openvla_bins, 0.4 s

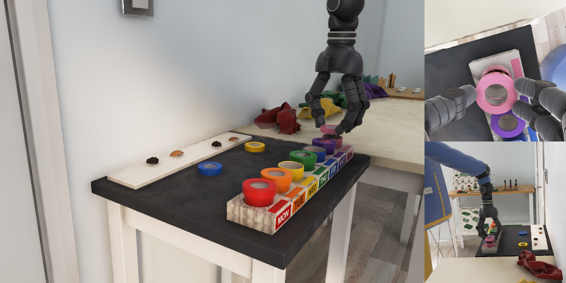R 285 -46 824, -1 96 28, 58 24 -78, 43, tips 0 -34 176, 15 32 178, -15 32 178. Camera 274, 1 -96 -28

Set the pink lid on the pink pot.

130 130 130 128 128 128 48 128 128 128 128 128 128 128 128 128
